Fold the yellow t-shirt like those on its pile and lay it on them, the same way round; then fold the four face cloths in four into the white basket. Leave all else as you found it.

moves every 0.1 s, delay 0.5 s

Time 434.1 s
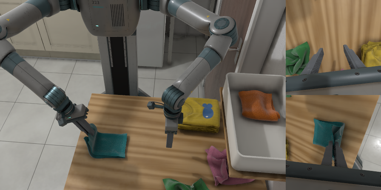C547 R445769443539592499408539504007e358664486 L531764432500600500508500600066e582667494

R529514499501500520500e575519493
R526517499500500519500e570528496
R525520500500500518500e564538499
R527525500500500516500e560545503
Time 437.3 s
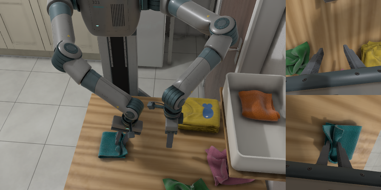C547 R475787441473596502404473504022e426686479 L531764432500600500508500600066e581667494

R516484501499500491497e493491498
R513481501500500491500e490489498
R509484500500500493500
hold
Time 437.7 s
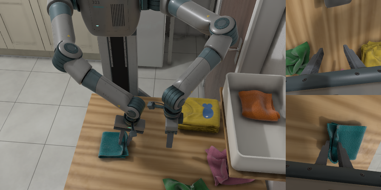C547 R480787442478598501402478504025e426686479 L531764432500600500508500600066e581667494

hold
hold
R499499502500500500503
hold
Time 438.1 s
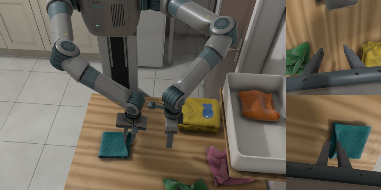C547 R485782442488599501401487504022e424683479 L531764432500600500508500600066e581667494

hold
hold
R499499501
R497497501500500499500
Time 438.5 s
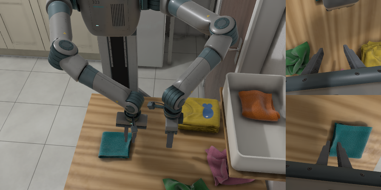C547 R486781441490599501401490504023e423682478 L531764432500600500508500600066e581667494

R490485501500500497500 L497499502500500501500
R480471500499500494503 L495499502500500503500
R472464499499500492500 L493498503500500504500
R468465500499499491500 L490498504500500504500
R467472500500494494500e453481499 L488499504500500504500
R467479500500487497500e461485501 L486500505500500504500
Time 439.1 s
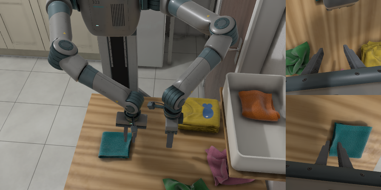C547 R486780442490599501401490504025e423681478 L531764432500600500508500600066e581667494

R466484500499481499500e468488501 L482501505500499505500
R466486500499479500503 L479501505501499505500
R465488499499478501500 L474501506501499505500
R464489499499478501500 L471501506500500505500
